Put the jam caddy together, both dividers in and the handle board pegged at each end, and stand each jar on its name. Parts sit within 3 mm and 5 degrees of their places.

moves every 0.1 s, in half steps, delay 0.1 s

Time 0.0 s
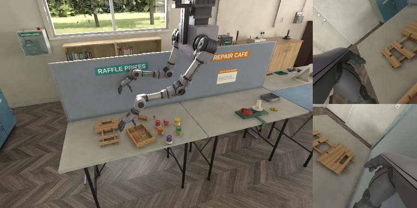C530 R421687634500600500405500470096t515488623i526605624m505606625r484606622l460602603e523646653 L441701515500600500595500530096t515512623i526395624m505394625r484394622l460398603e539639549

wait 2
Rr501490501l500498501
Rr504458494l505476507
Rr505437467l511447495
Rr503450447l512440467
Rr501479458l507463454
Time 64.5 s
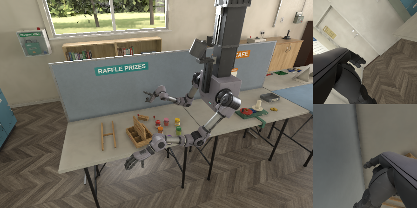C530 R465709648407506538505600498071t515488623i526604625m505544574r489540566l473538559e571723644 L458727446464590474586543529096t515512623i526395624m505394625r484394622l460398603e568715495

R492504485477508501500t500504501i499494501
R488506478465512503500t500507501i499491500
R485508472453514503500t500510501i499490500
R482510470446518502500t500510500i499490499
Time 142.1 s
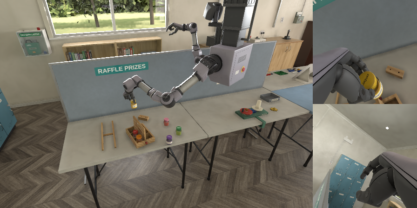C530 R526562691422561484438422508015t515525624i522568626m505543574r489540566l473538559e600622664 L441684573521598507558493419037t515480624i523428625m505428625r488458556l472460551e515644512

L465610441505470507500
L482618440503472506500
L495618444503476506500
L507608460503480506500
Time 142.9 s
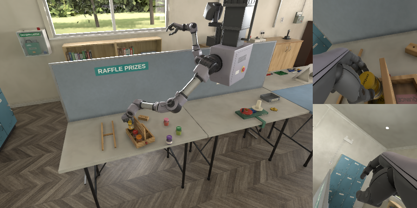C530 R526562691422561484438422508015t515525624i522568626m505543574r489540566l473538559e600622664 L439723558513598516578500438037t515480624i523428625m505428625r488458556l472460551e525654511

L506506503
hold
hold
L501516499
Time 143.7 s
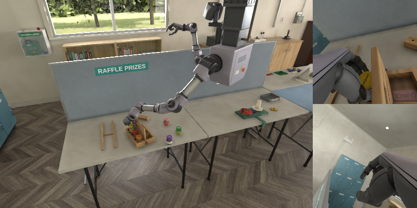C530 R526562691422561484438422508015t515525624i522568626m505543574r489540566l473538559e600622664 L440732558512598516578500438037t515480624i523428625m505428625r488458556l472460551e525657517

L499524499
L499510499
hold
hold
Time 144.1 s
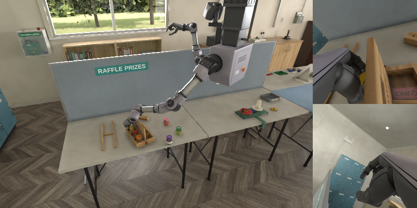C530 R526562691422561484438422508015t515525624i522568626m505543574r489540566l473538559e600622664 L439735558512598516579500438037t515480624i523428625m505428625r488458556l472460551e525657520

hold
L500500500
hold
L501500501
hold
L500500500
hold
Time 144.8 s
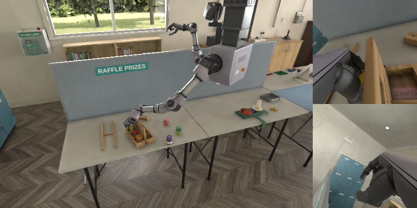C530 R526562691422561484438422508015t515525624i522568626m505543574r489540566l473538559e600622664 L440736558512598516579500438037t515480624i523428625m505428625r488458556l472460551e525657519

hold
L500502500t501491498i500505499m500504499
Lt499500500i500501500m500501500
Lt500501500i500499500m500499500
hold
Lt501500500i500499500m500499500
Lt500501500i500499500m500498500
Lt500504500i501495500m500494500
Lt499508500i501492500m500491500r500501505l500501504
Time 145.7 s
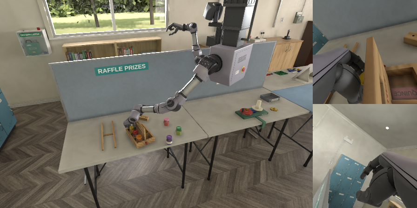C530 R526562691422561484438422508015t515525624i522568626m505543574r489540566l473538559e600622664 L440736558512598515579500438042t516483624i523426625m505426625r488458556l472460551e525657520

Li501492500m500492500
Lt500504500r500501505l500501505
Lt500501500r500501505l500501504
Lr500501505l500501504
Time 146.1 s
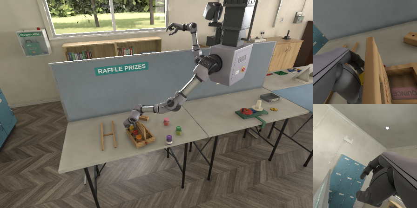C530 R526562691422561484438422508015t515525624i522568626m505543574r489540566l473538559e600622664 L440736558512598516579500438058t515490625i524417625m505417625r489459562l473461556e525657520

L500490500
L500474500
L497458497
L493444493
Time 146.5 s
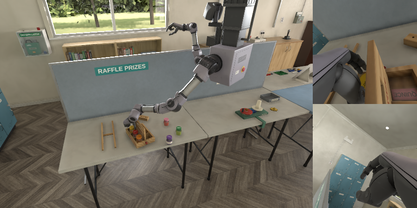C530 R526562691422561484438422508015t515525624i522568626m505543574r489540566l473538559e600622664 L440732559512598515579500438058t515490625i524417625m505417625r489460566l473462559e526656515

L493426490499508499500
L498404487494522497500
L520398496490536496500
L550406516488548495500
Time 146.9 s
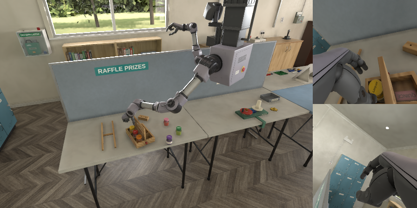C530 R526562691422561484438422508015t515525624i522568626m505543574r489540566l473538559e600622664 L439714556514598511571497430058t515490625i524417625m505417625r489460566l473462559e523649504

L582444532488550495500
L603490535491548495500
L610532525495540493500
L605560512497534494500
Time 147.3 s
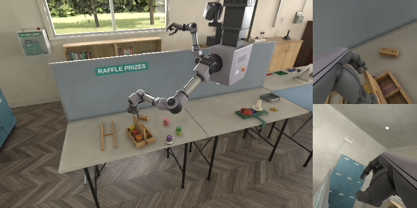C530 R526562691422561484438422508015t515525624i522568626m505543574r489540566l473538559e600622664 L458706562518598497542489410058t515490625i524417625m505417625r489460566l473462559e527647497

L596578501498528496500
L586590489498522496500
L577590484498518496500
L566580484500516497500
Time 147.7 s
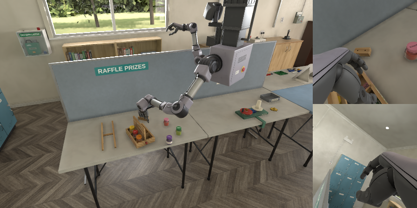C530 R526562691422561484438422508015t515525624i522568626m505543574r489540566l473538559e600622664 L478723561520598491524486404058t515490625i524417625m505417625r489460566l473462559e537655495

L552562488499514499500
L538548491499510499500
L524530495
L508510497500502500500
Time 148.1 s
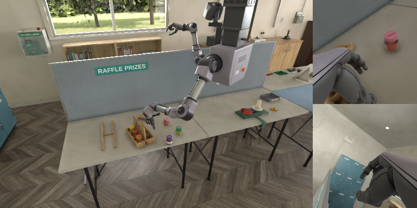C530 R526562691422561484438422508015t515525624i522568626m505543574r489540566l473538559e600622664 L489736558520597489515486402058t515490625i524417625m505417625r489460566l473462559e543660496

hold
hold
hold
R500496500 L500496500
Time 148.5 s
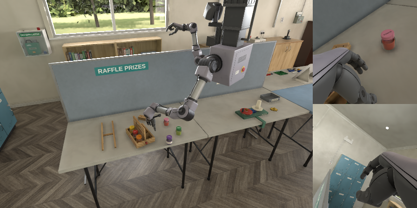C530 R526562691422561484438422508015t515525624i522568626m505543574r489540566l473538559e600622664 L489736558520597489515486402058t515490625i524417625m505417625r489460566l473462559e543660496

R500486500e500486500 L500486500e500486500
R500470500e500470500 L500470500e501470501
R500456500e500458500 L499458501e499458499
R500448500e497450503 L500448500e497452492
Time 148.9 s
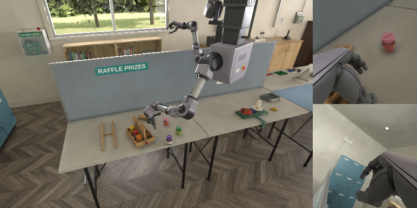C530 R526556691422561484438422508015t515525624i522568626m505543574r489540566l473538559e600616664 L489730558520597489515486402058t515490625i524417625m505417625r489460566l473462559e543654496

R500452500e499454501 L500452500e498454493
R500460500e500460500 L499460499e500458500
R500464500e500462500 L500462500e500460503
R500460500e500460500 L500460500e500458500
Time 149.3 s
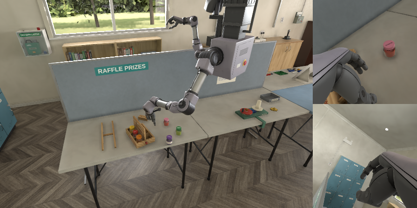C530 R526546691422561484437422508015t515525624i522568626m505543574r489540566l473538559e599606665 L489720558520597489515486402058t515490625i524417625m505417625r489460566l473462559e543645495

R500458500e500460500 L500458500e500458500
R500460500e500460500 L500460500e500458500
R500466500e501464499 L500466500e502462504
R500478500e503474497 L500476500e503470508
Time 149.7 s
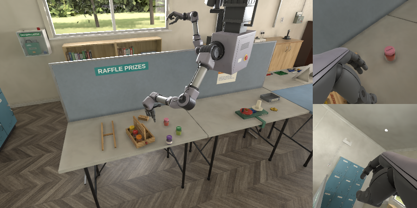C530 R526537691422561484438422508015t515525624i522568626m505543574r489540566l473538559e599597665 L489712558520597489515486402058t515490625i524417625m505417625r489460566l473462559e543636495

R500490500
hold
hold
hold
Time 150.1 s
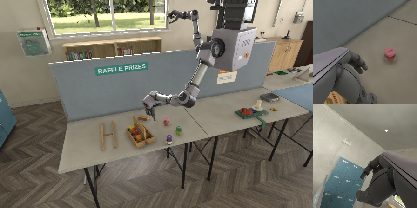C530 R526536691422561484438422508015t515525624i522568626m505543574r489540566l473538559e600596664 L489710558520597489515486402058t515490625i524417625m505417625r489460566l473462559e543634496

hold
B500501499
B499504493
B498509482
B497515469
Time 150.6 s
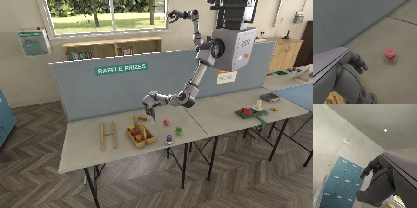C530 R528536692422561486438422509015t515525624i522568626m505543574r489540566l473538559e601596663 L488710560520597488512486402058t515490625i524417625m505417625r489460566l473462559e541634496

B496521457
B495527447
B494531438
B493534433
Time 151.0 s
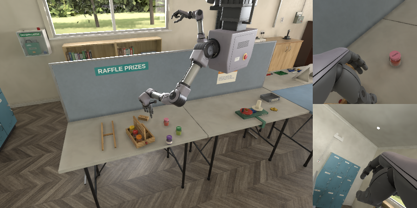C530 R541536698421561498440422519015t515525624i522568626m505543574r489540566l473538559e609596658 L481710573518597485497486401058t515490625i524417625m505417625r489460566l473462559e524634502

B493536428
B493537425
B494538423
B494538424
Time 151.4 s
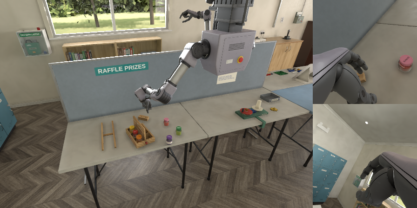C530 R562536701422561516446422532015t515525624i522568626m505543574r489540566l473538559e620596647 L476710593514597482475486404058t515490625i524417625m505417625r489460566l473462559e502634515

B494536428
B494533434
B494529441
B495524451
